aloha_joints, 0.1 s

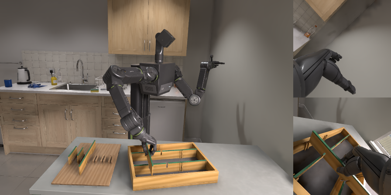R joints 32 100 -73 80 -25 53 76, 320 -562 89, -2 0 -100, 64 77 -1, 1, tips 12 31 105, 18 46 106, 3 45 104, -11 41 103, -23 41 91. L joints 39 -4 21 138 118 72 -92, 399 476 482, 77 63 3, 63 -77 0, 81, tips 13 10 103, 18 -89 104, 3 -90 105, -11 -90 102, -24 -88 86. Torso joints 800. Base. Camera 749 -1287 578, -51 82 -24, 85 53 3
[0.688, -0.069, 0.372, 2.403, 2.058, 1.249, -1.600, 1.00, 0.013, 0.010, 0.103, 0.018, -0.089, 0.104, 0.003, -0.090, 0.105, -0.011, -0.090, 0.102, -0.024, -0.088, 0.086, 0.558, 1.742, -1.266, 1.392, -0.443, 0.926, 1.335, 0.02, 0.012, 0.031, 0.105, 0.018, 0.046, 0.106, 0.003, 0.045, 0.104, -0.011, 0.041, 0.103, -0.023, 0.041, 0.091, 0.800, 0.000, 0.000, 0.000]

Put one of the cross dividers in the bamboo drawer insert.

[0.688, -0.070, 0.370, 2.403, 2.055, 1.249, -1.599, 1.00, 0.013, 0.010, 0.103, 0.018, -0.089, 0.104, 0.003, -0.090, 0.105, -0.011, -0.090, 0.102, -0.024, -0.088, 0.086, 0.556, 1.738, -1.279, 1.399, -0.437, 0.896, 1.315, 0.00, 0.012, 0.040, 0.102, 0.017, 0.040, 0.105, 0.003, 0.044, 0.104, -0.011, 0.040, 0.102, -0.023, 0.041, 0.091, 0.800, 0.000, 0.000, 0.000]
